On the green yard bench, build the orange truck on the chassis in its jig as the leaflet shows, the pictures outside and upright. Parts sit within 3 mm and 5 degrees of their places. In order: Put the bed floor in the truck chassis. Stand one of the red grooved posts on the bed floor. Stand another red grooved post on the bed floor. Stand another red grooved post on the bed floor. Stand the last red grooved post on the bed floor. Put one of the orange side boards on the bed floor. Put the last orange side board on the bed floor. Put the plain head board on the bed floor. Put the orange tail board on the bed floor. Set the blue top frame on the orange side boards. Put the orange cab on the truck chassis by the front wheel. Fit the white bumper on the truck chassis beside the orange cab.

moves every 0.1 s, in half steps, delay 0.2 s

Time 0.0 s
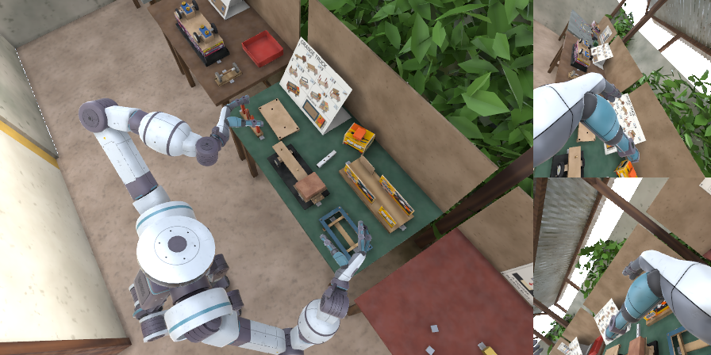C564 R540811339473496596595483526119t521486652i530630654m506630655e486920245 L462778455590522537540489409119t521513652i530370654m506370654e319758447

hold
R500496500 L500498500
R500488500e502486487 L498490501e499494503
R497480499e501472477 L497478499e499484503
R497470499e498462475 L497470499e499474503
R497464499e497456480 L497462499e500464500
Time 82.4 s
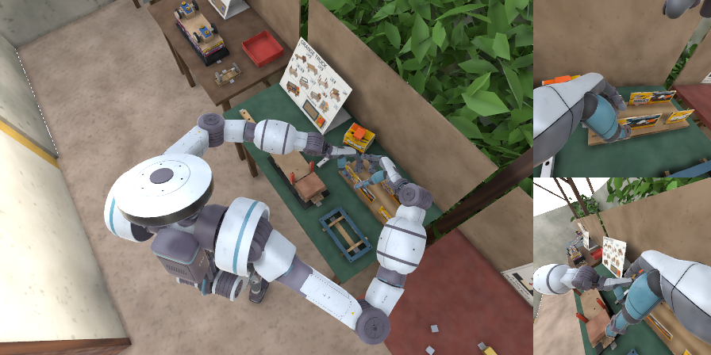C564 R565813402428565523531500595079t521490653i522625654m508554593e553815265 L570869424533578447418496443031t521469653i530417654m506418654e417810454

Lt500497500i500501500m500501500
L500502500t500492498i500505498m500502499
Lt499500500i500499500m500499500
Lt500502501
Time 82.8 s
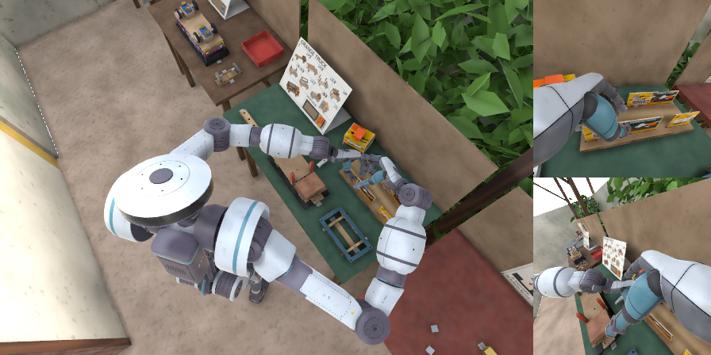C564 R565813402428565523531500595079t521490653i522625654m508554593e553815265 L571871424534578447418497443024t522464652i530421654m506419654e419812452

hold
hold
R500500500
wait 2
L504506499
L505512496t500497500i500501500m500501500e504518488
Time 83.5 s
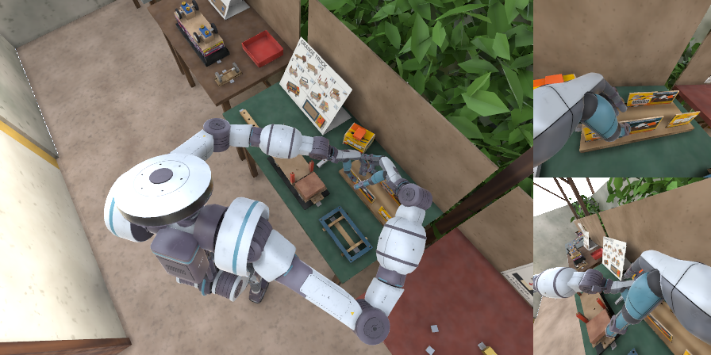C564 R565813402428565523531500595079t521490653i522625654m508554593e553815265 L571871424534578448418497443028t521466653i530418654m506418654e419812452

L508520491502500499500t500494500i500504500m500504500
L507522489
L507522489i500504500m500504500
L506524492t500498499i500501500m501500500
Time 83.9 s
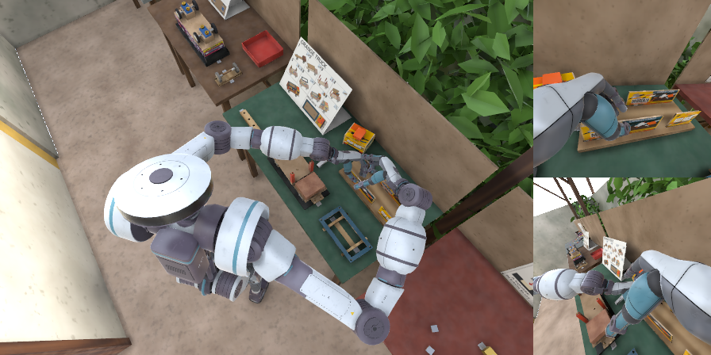C564 R565813402428565523531500595079t521490653i522625654m508554593e553815265 L573875422534578448418498443020t522461653i530421654m506421654e420816449

L506522494t500493498i500504499m500502499
L504514494t500501500i500499500m500499500
L503508495t500497499i500503499m500502500
Lt501492497i500506498m500503499
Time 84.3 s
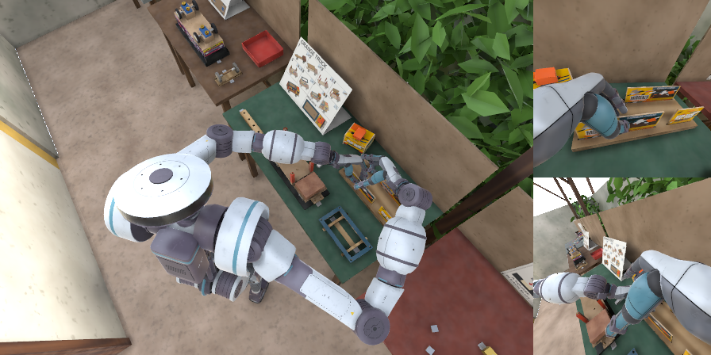C564 R565813402428565523531500595079t521490653i522625654m508554593e553815265 L574879421534578448418498443013t522457652i530424654m506423654e421818447

Lt501486496i500509497m500505498
Lt499505502i500496502m500500501
Lt499510503m500501502
Li500494502m500502502
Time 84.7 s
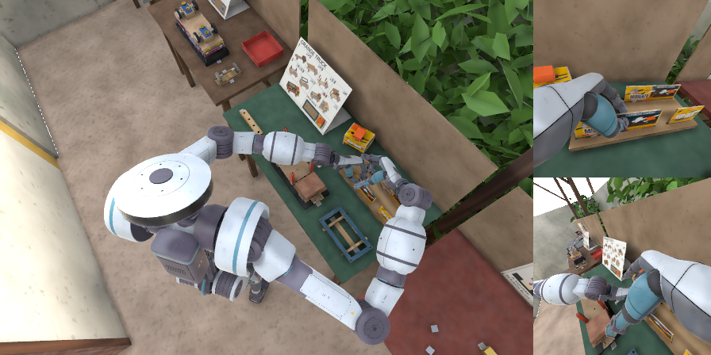C564 R565813402428565523531500595079t521490653i522625654m508554593e553815265 L574879420534578448418498443004t522452651i530429653m506426653e421818446

Lm500505500
Lm500506500
Lm500506500
Lm500505500
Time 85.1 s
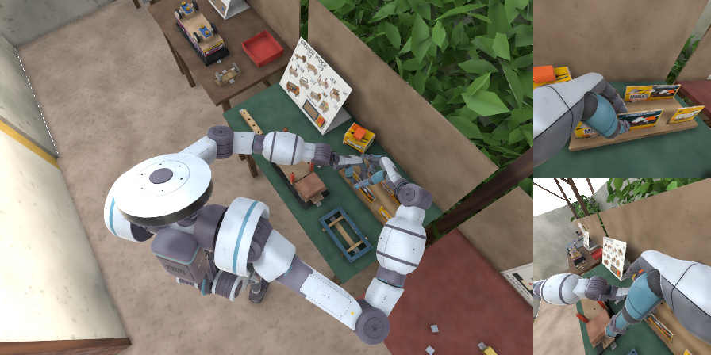C564 R565813402428565523531500595079t521490653i522625654m508554593e553815265 L574879420534578448418498443014t521461653i530423655m506429655e421818446

Lt500495499i500504499m500501499
Lt501489497i500508498m500501498
Lt500497500i500503500m500502500
Lt500503501i500502501m500499501
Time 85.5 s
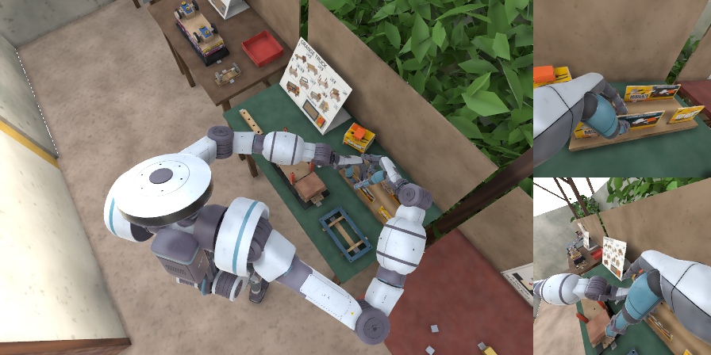C564 R565813402428565523531500595079t521490653i522625654m508554593e553815265 L574879420534578448418498443005t522456652i530427654m506434654e421818446

Li500502501
Li500505500
Li500506500
Lt500501500i500505500
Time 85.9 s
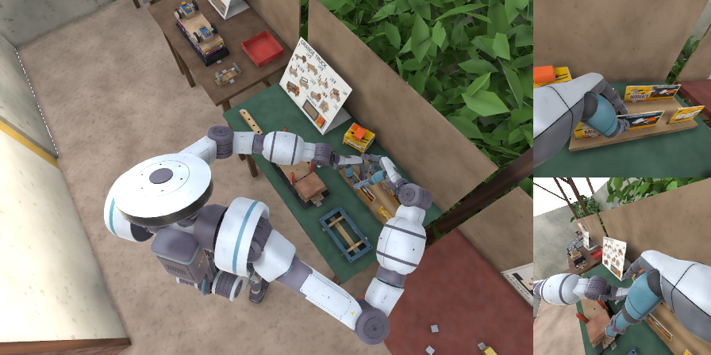C564 R565813402428565523531500595079t521490653i522625654m508554593e553815265 L574879420534578448418498443007t521459653i530429655m506433655e421818446

Lt500494499i500503499m500503499
Lt501487497i500505497m500505498
Lt500497500i500501500m500502500
Lt500498499i500503499m500501499
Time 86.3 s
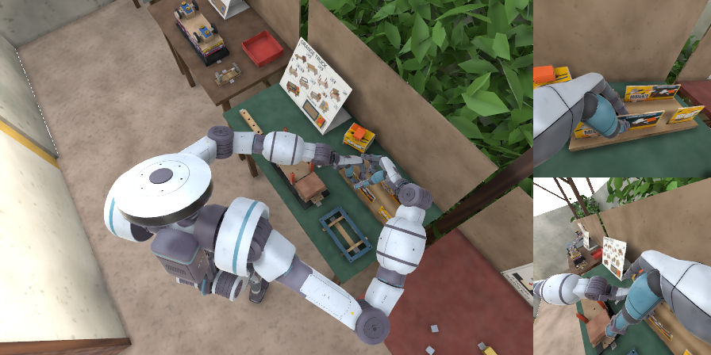C564 R565813402428565523531500595079t521490653i522625654m508554593e553815265 L574879420534578448418498443000t521455653i530435654m506435654e421818446

Lt501492497i499508497m500503498
Lt502485495i499511496m500505497
Li499509497
hold
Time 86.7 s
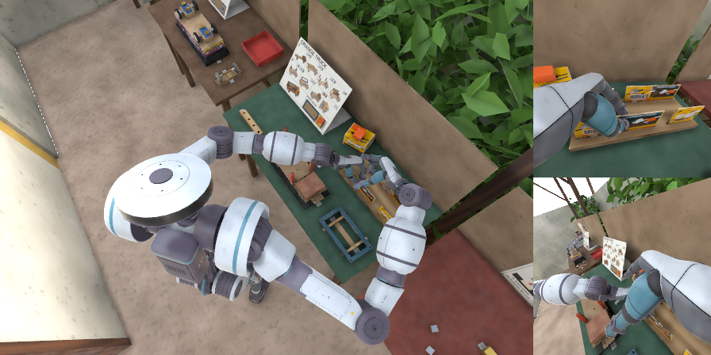C564 R565813402428565523531500595079t521490653i522625654m508554593e553815265 L574879420534578448418498443000t521455652i529436654m505435654e421818446

Li500509496
L500498500
L500488500
L500478500
L500472500
L500472500
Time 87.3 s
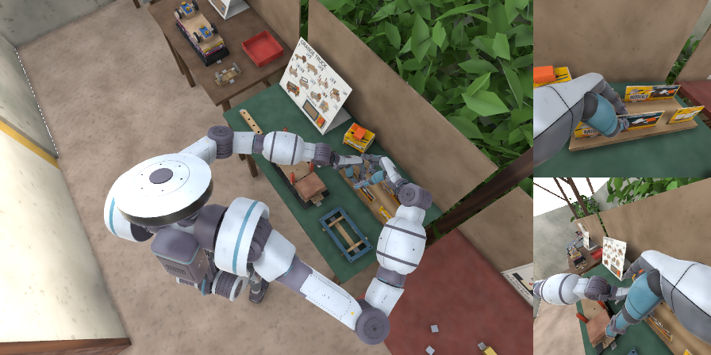C564 R565813402428565523531500595079t521490653i522625654m508554593e553815265 L574878420534578448418498443000t521455652i530436654m505435654e421818447

L500482500
hold
hold
hold
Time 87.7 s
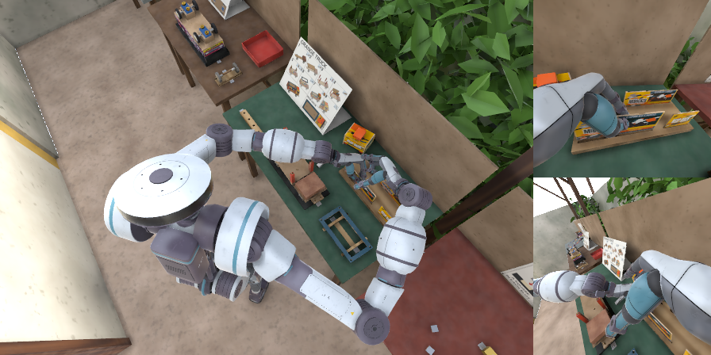C564 R565813402428565523531500595079t521490653i522625654m508554593e553815265 L574873420534578448418498443000t521455652i530436654m505435654e421816448

L502480499e503484509
L500458500
L498432501
L492418503
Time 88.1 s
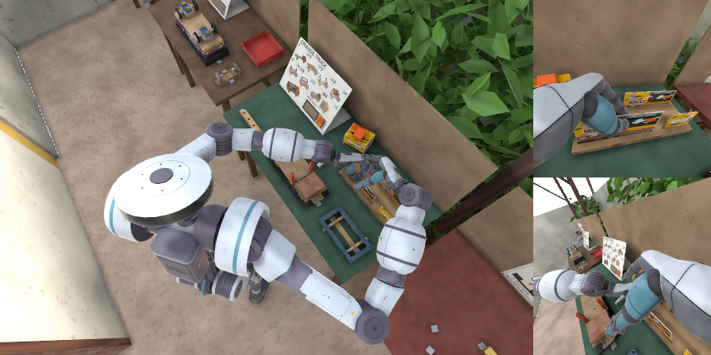C564 R565813402428565523531500595079t521490653i522625654m508554593e553815265 L574869420534578448418498443000t521455652i530436654m505435654e421814450

L477402508e479450537
L455402515e458448546
R500500500 L430412524e435458551
L410430528500502500500e416470552
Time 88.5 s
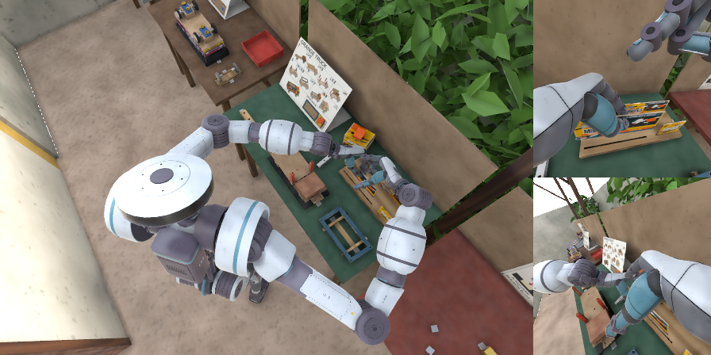C564 R566813402427565524531500595079t521490653i522625654m508554593e553815265 L570850422535579449418499442000t521455652i530437654m505435654e416805457

L397448533e403478550
L393456532499502498500e395480544
L389468533e391482539
L389470533e389480533
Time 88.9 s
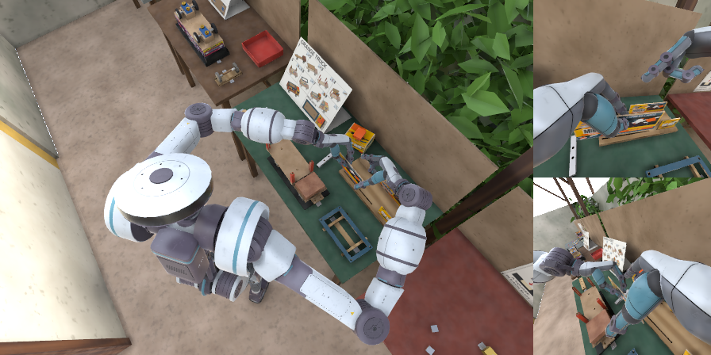C564 R565813402428565524531500595079t521490653i522625654m508554593e553815265 L550838428536579449418500442000t521455652i530437654m505435654e397800467

L388470536e387478528
L387470534500502500500e385476522
L387472534e383476516
L387472534e383474510
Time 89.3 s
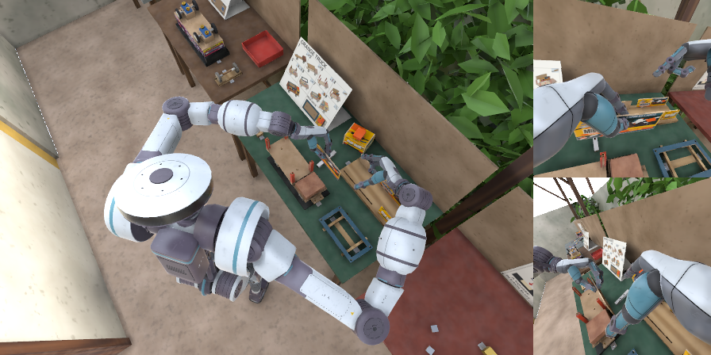C564 R565813402428565524531500595079t521490653i522625654m508554593e553815265 L523830436537578450418501442000t521455652i530437654m505435654e373797473

L388472536498502501500e381470504
L388476536e379470499
L386488536500502500500e378476488
L389502535e382484481
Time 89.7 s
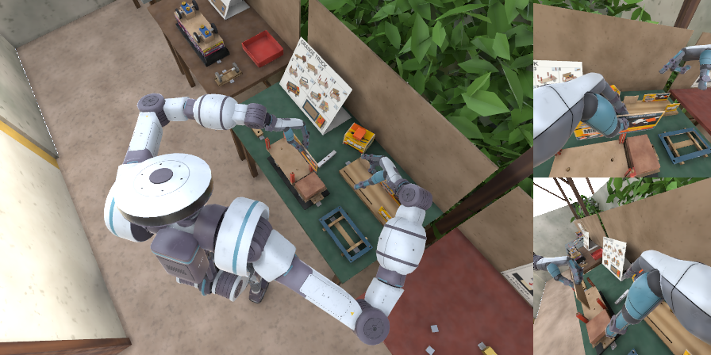C564 R565813402428565524531500595079t521490653i522625654m508554593e553815265 L503825442537578450418501442000t521455652i530437654m505435654e349791474

L408526529e401498476
L433550520498500501500e429514477
L466556512e461522484
L487546506e484518491
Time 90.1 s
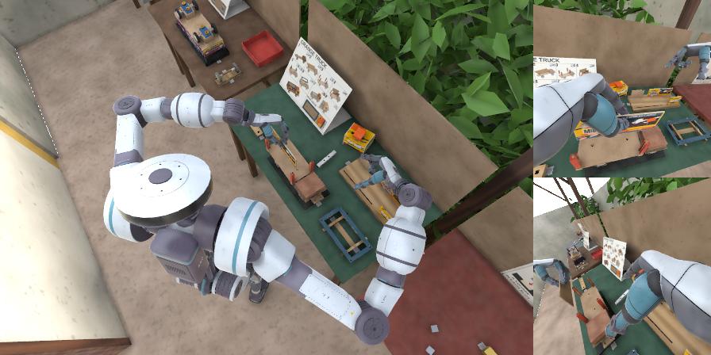C564 R565813402428565524531500595079t521490653i522625654m508554593e553815265 L482831448537578450418502442000t521455652i530437654m505435654e328791469

L499526503
L500510500
hold
hold
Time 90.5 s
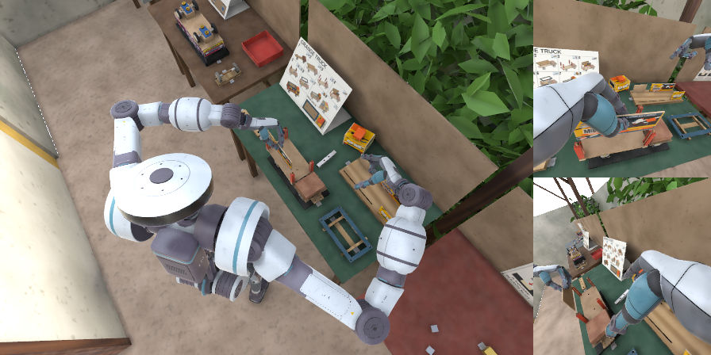C564 R566813402428565523531500595079t521490653i522625654m508554593e553815265 L482836449537578449418501443000t521455652i530437654m505435654e326793468

hold
L499504498
L497508499
L497512497497500499500
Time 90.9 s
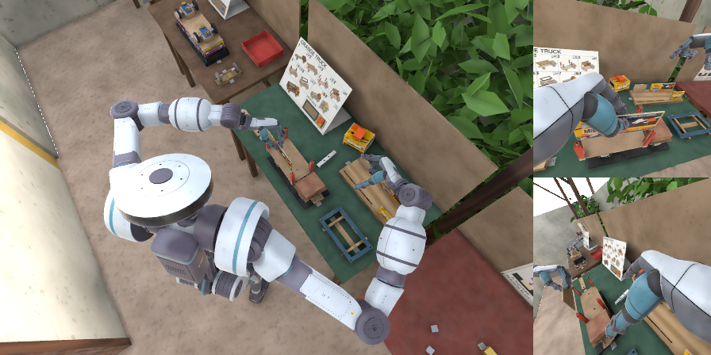C564 R565813402428565523531500595079t521490653i522625654m508554593e553815265 L482836448537578449418501443000t521455652i530437654m505435654e326794468

L497512497
L497512499
L500510500
L500512500
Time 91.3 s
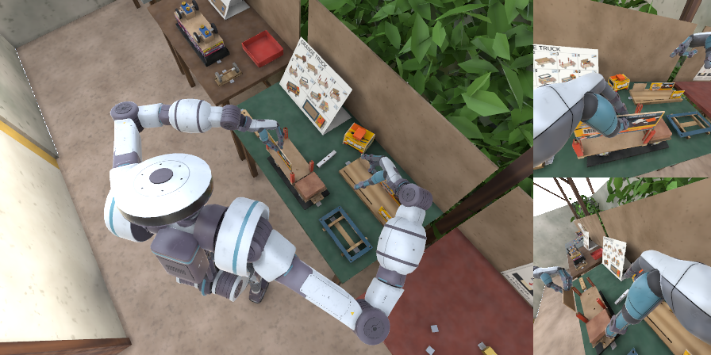C564 R565813402428565523531500595079t521490653i522625654m508554593e553815265 L481838448537577448418501443000t521455652i530437654m505435654e325795467

L500512500
L500510500t501486495
L500510500
L500510500
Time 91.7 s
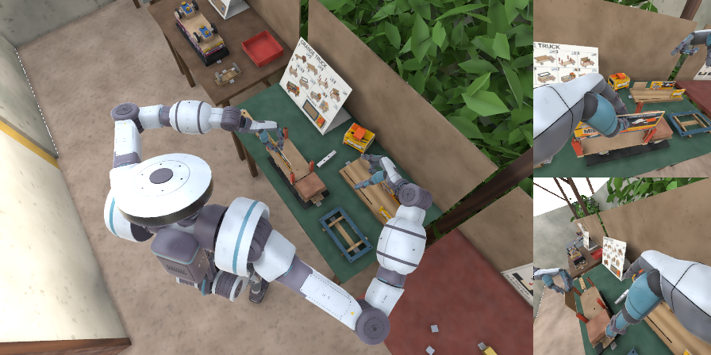C564 R565813402428565523531500595079t521490653i522625654m508554593e553815265 L481841448537577448418501443000t521455652i530437654m505435654e325797467

L500512500
L500510500
L500508500
L500504500
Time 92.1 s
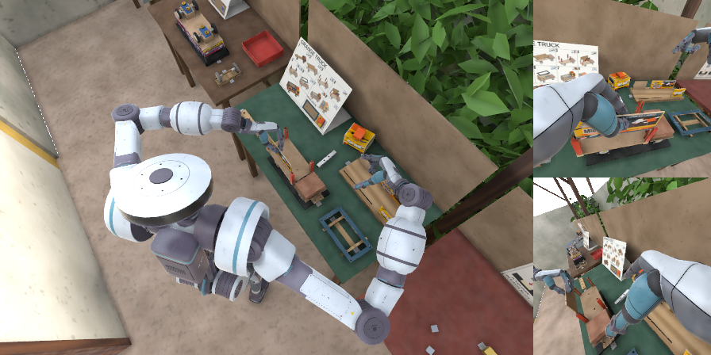C564 R565813402428565523531500595079t521490653i522625654m508554593e553815265 L481843448537577448418501443000t521455652i530436654m505435654e325798467

hold
hold
hold
L498512501
L498526501
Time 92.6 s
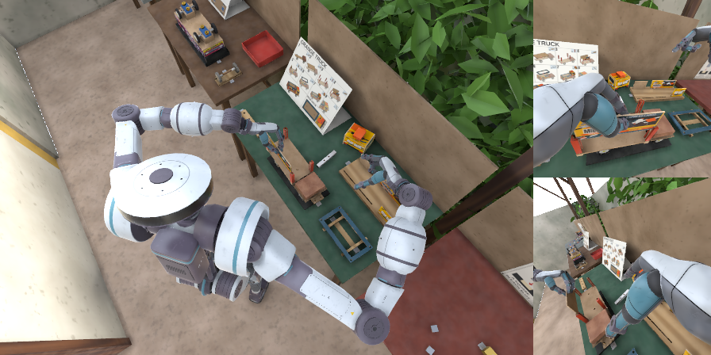C564 R565813402428565523531500595079t521490653i522625654m508554593e553815265 L481844448537577448418501443000t521455652i530436654m505435654e325798466

L500534500
L500534500e501512497
L500536500e501512497
L500536500e501516496
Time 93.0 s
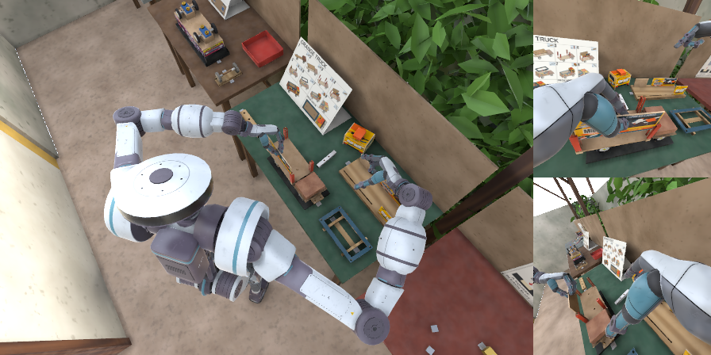C564 R565813402428565523531500595079t521490653i522625654m508554593e553815265 L481850448537577448418501443000t521455652i530437654m505435654e325801466

L500534500e502516493
L498534501e500516494
L498532501e500514494
L499532498e501516496
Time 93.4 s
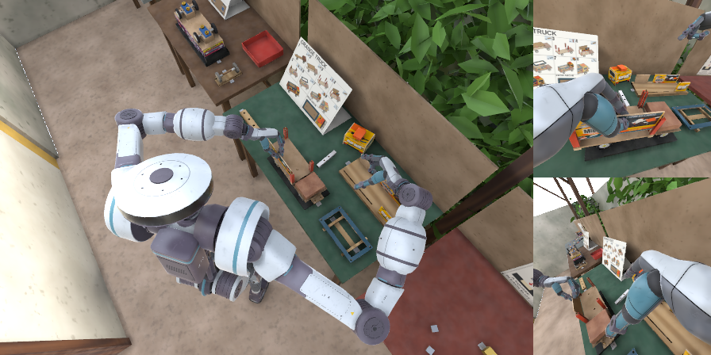C564 R565813402428565523531500595079t521490653i522625654m508554593e553815265 L481857448537577448418501443000t521455652i530437654m505435654e326804465

L501520502e501510496
L500516500t501490497i499507497m501503499e501508496
L500506500t500496499i500502499m500501500e499502498
Lt500501500i501500500m499500500
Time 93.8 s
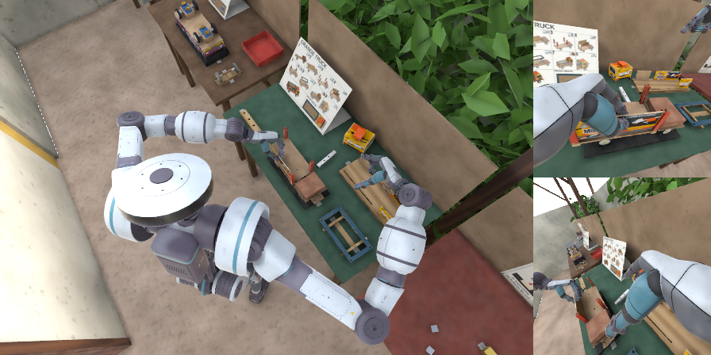C564 R565813402428565523531500595079t521490653i522625654m508554593e553815265 L481862448537577448418501443000t521455652i530436654m506435654e326807464

Li500499500m500499500
Lt500501500
Li500499500m500499500
Lt500503500i500497500m500497500
Lt500507500i500492500m500492500
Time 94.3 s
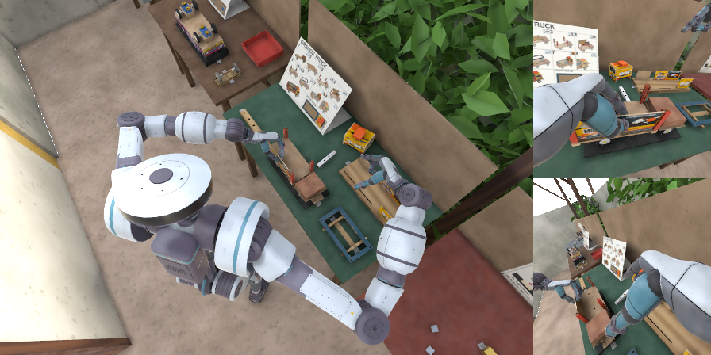C564 R565813402428565523531500595079t521490653i522625654m508554593e553815265 L481862448537577448418501443003t521457653i530435654m505433654e326807464

Li500490500m500491500
Lt500503500
L499498503t500500501i500496501m500496501
L494482508t500503501i500495501m501495501
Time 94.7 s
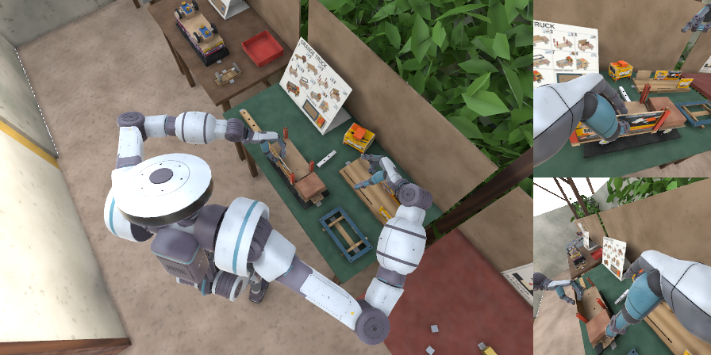C564 R565813402428565523531500595079t521490653i522625654m508554593e553815265 L481862448537577448418501443018t521463653i530425654m505424654e326807464

L490464514t500502500m501496500
L486450520t500501500
L486450520
L490468514t500499500
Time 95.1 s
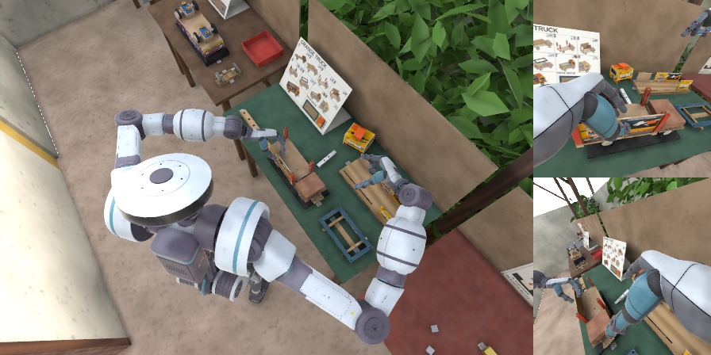C564 R565813402428565523531500595079t521490653i522625654m508554593e553815265 L478855451537577449418501443025t521465653i530420655m506420654e324803464

L496488506
hold
hold
L501474502
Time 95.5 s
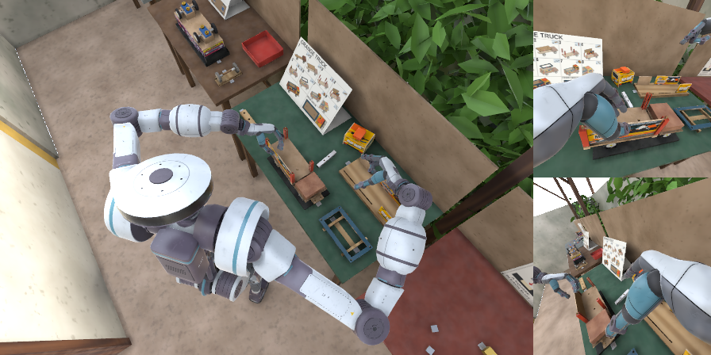C564 R565813402428565523531500595079t521490653i522625654m508554593e553815265 L478852452537577448418501443024t521464653i530420655m506420654e322800465

L499450503e499470509
L501438502
L501446497
L503466497
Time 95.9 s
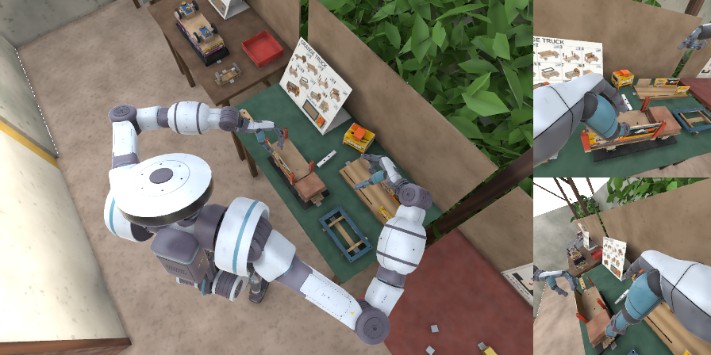C564 R565813402428565523531500595079t521490653i522625654m508554593e553815265 L478843453537577448418501443024t521464653i530420655m506420654e322795466

hold
hold
hold
B500500499
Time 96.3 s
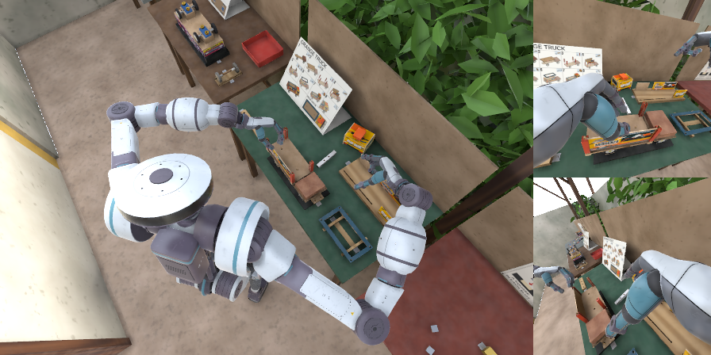C564 R565813402428565523531500595079t521490653i522625654m508554593e553815265 L478839452537577448418501443024t521464653i530420655m506420654e322794467

B502501494
B505504483
B509506469
B512509457
B515511446
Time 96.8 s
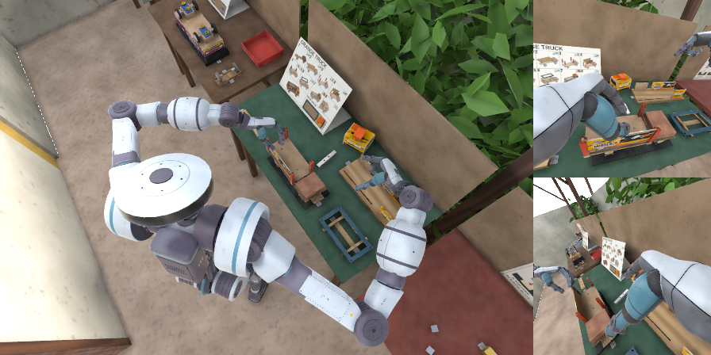C564 R567813398428565526534500594079t521490653i522625654m508554593e549815261 L481839451535577447416501445024t521464653i530420655m506420654e328794473

B518512437
B521513430
B522514425
B523515422
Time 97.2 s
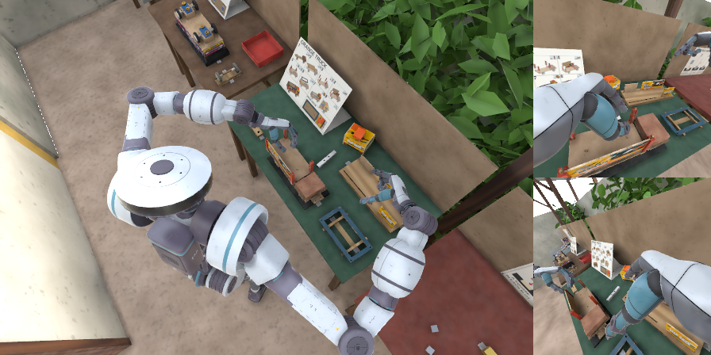C564 R573813380434565537549500587079t521490653i522625654m508554593e532815246 L497839446526577442408501460024t521464653i530420655m506420654e351794494

B523515421
B523515422
B522514426
B520513432
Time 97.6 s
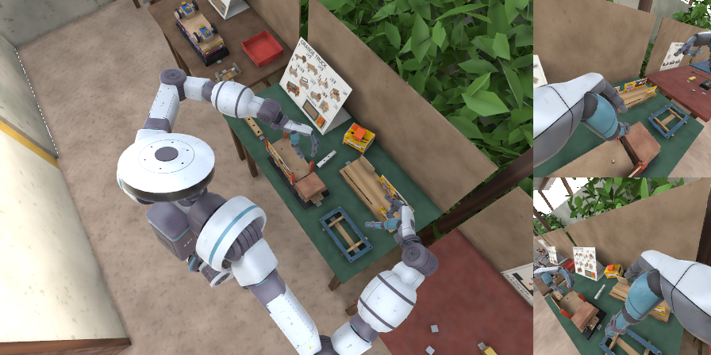C564 R577813353444565551567500574079t521490653i522625654m508554593e506815232 L518839435512577438402501482024t521464653i530420655m506420654e386794515

B517512440
L500500500 B514510449
B511508459
B508506471
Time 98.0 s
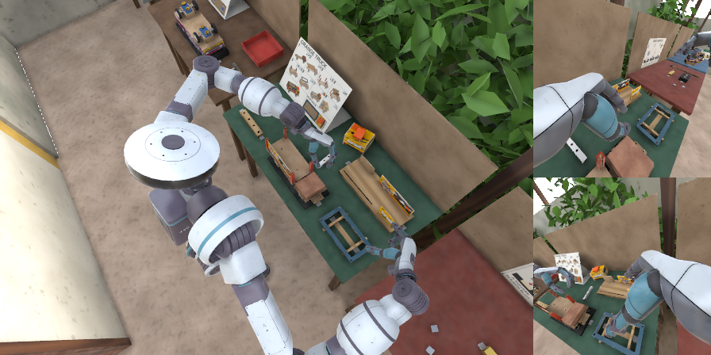C564 R575813329456565562581500558079t521490653i522625654m508554593e483815226 L534839421499577436400501502024t521464653i530420655m506420654e417794525

B505503485
hold
hold
hold
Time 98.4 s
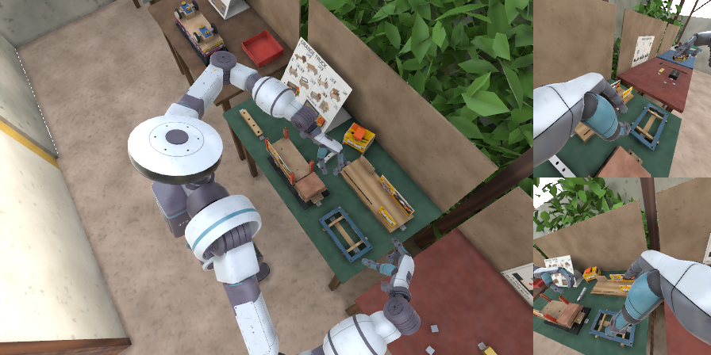C564 R573813322459565564584500554079t521490653i522625654m508554593e477815225 L538839417496577437400501508024t521464653i530420655m506420654e427794527

hold
hold
hold
L508482499501498502500t500502500i500498500m500498500
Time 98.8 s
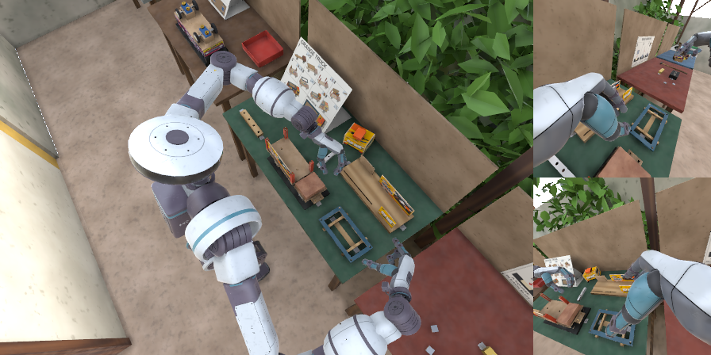C564 R573813322459565564584500554079t521490653i522625654m508554593e477815225 L538839417496577437400501508024t521464653i530420655m506420654e426794527

L519458500504498505500
L539434497509496508500
L558422497512494511500
L587428494517490513500e598430471
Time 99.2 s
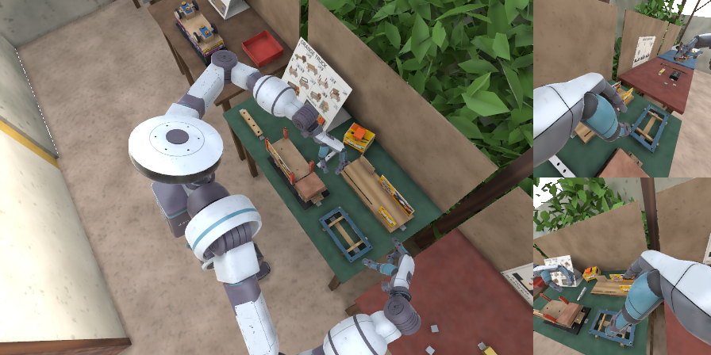C564 R573813323459565564584500554079t521490653i522625654m508554593e477815225 L542832417495579439400498506027t521466653i530418655m506418654e432789526

L611442492523486513500e617424454
L626464487527484512500e630428435
L631484483530482513500e629436420
L630508479534478512500e629446406
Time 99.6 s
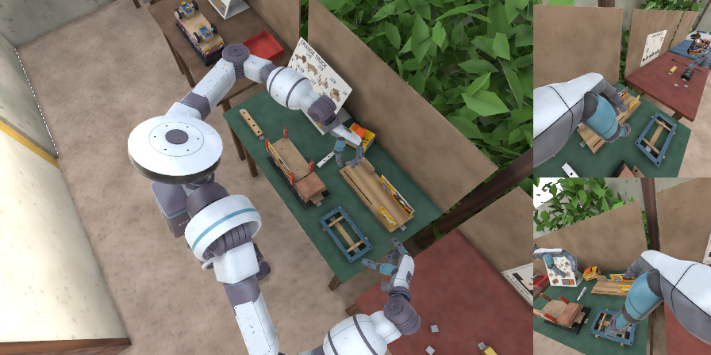C564 R573813323459565564584500554079t521490653i522625654m508554593e477815225 L559820416492585448401489498028t521466653i530418655m506418654e454775517

L628524474534474507500e623454395
L621550470535472505500e614468388
L612566469535472503500e605484378
L599582467534474499500e591500376
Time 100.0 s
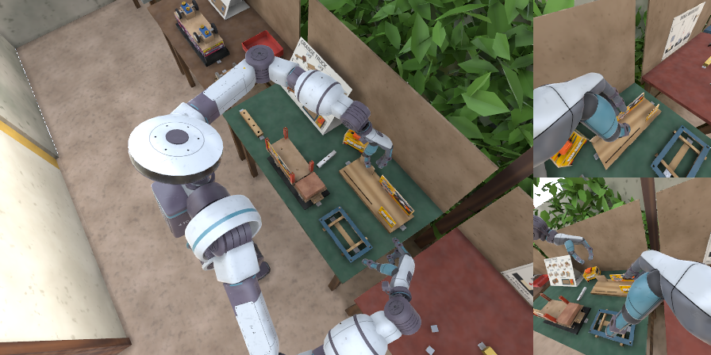C564 R573813322459565564584500554079t521490653i522625654m508554593e477815225 L586823413491594466404483479028t521466653i530418655m506418654e480766496

L588596466533474497500e578516375
L571612467532474494500e563562382
L557616470527478493500e543610390
L539616478521482493500e521630411
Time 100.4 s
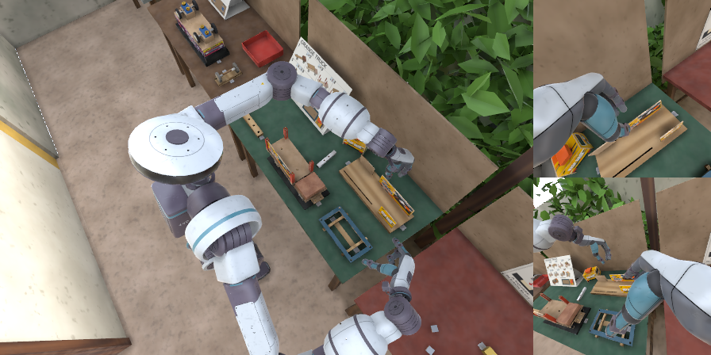C564 R573813322459565564584500554079t521490653i522625654m508554593e477815225 L607840407493599487410488458028t521466653i530418655m506418654e496771470

L525606485515488493500e509600432
L512586492511492494500e504562454
L507558496507496496500e498544469
L504532499
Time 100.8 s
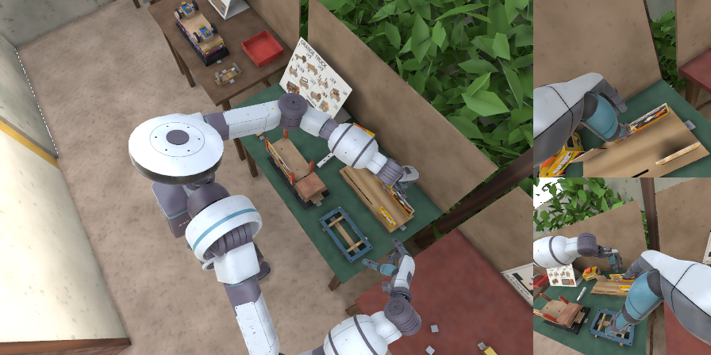C564 R574813322459565564584500554079t521490653i522625654m508554593e477815225 L614863403497600499415496448028t521466653i530418655m506418654e500791455

L500514500
hold
hold
hold
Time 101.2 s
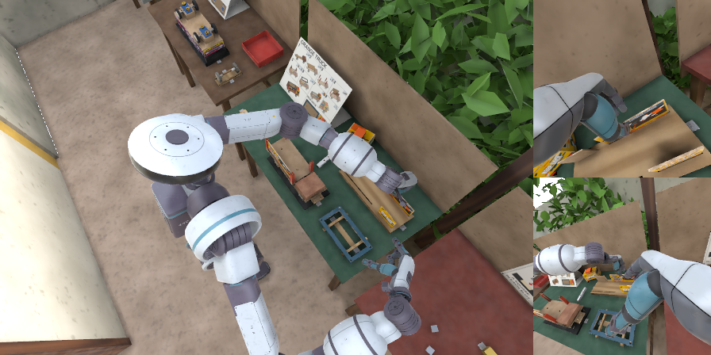C564 R573813322459565564584500554079t521490653i522625654m508554593e477815225 L615868403498600501415499447028t521466653i530418655m506418654e499794452

hold
L502506499
L503514501501498497500t500498500i500503500m500502500
L501520504t500495500i500506500m500505500
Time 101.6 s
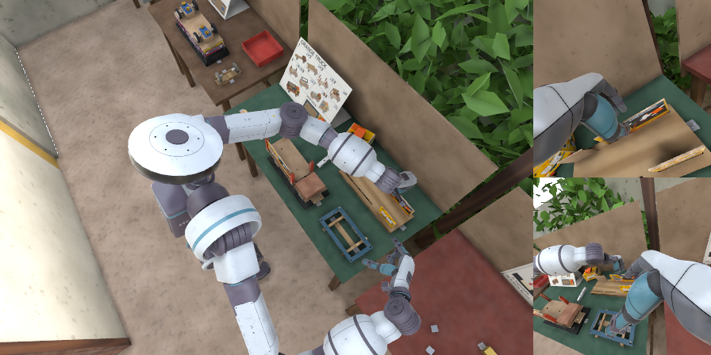C564 R573813322459565564584500554079t521490653i522625654m508554593e477815225 L615869403498600501415499447028t521466653i530418655m506418654e499794452

L502522506501498497500
L503524503501500497500t500498500i500502500m500501500
L500524500t501496499i500504499m500501500
L500520500t500499500i500501500m500501500
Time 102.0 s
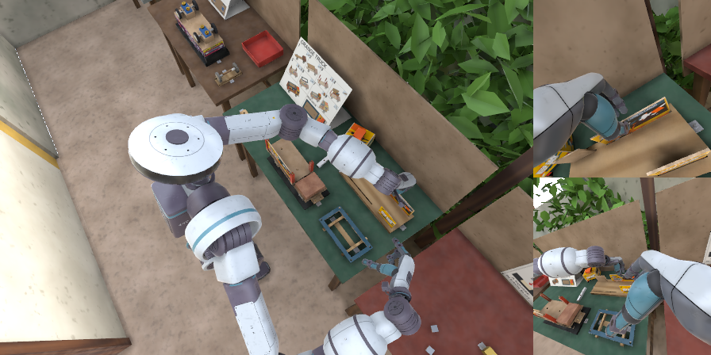C564 R573813322459565564584500554079t521490653i522625654m508554593e477815225 L616873404500600502416501446019t521462653i530423655m506422654e499797451

L501514502t500498500i500502500e496518495
Lt501493498i500505498m500503499
Lt501500500i500500499m499500500
L500498500t500502500i500497500m500501500
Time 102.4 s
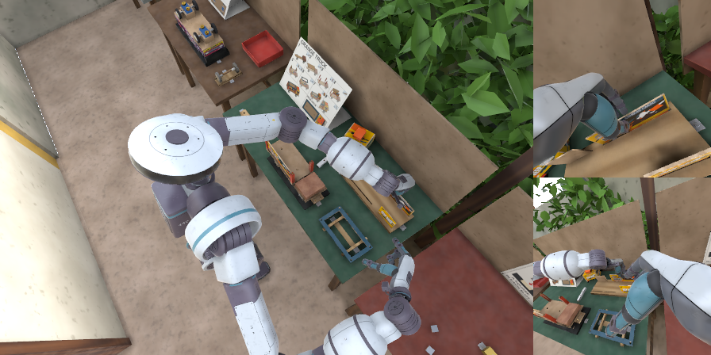C564 R573813322459565564584500554079t521490653i522625654m508554593e477815225 L615877404500600502416501446010t522457652i530428654m506424654e498800450

Lt499503501i500498501
Lt499498501i500502501m500505500
Li500503500
Lt500496500i500505500m500505500
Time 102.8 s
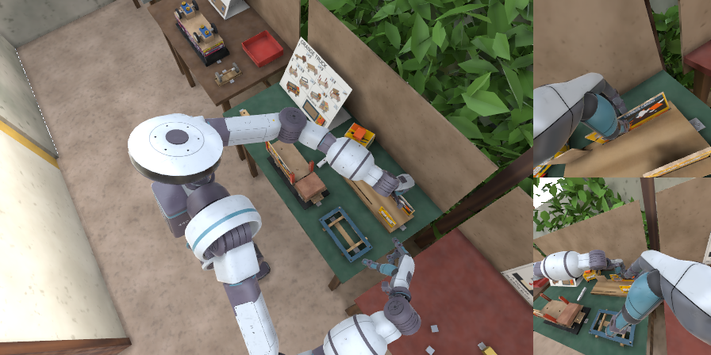C564 R573813322459565564584500554079t521490653i522625654m508554593e477815225 L615876404500600502416501446013t521459653i530426655m506425654e498800451

Lt500495500i500505500m500505500
Lt500495500i500505500m500505500
Lt500496500i500505500m500505500
Lt500498499i500502499m500501499
